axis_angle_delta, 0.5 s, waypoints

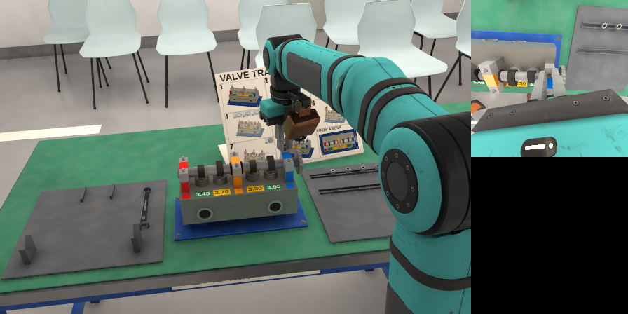R 647 131 959, 0 0 -100, 37 -93 1, 12. Camera -269 224 1500, 85 3 -53, 0 -100 -5

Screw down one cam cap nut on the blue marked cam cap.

position: -0.1 0.0 0.0; rotation: 0.62 0.32 -0.71 0.7; gripper: 2.7
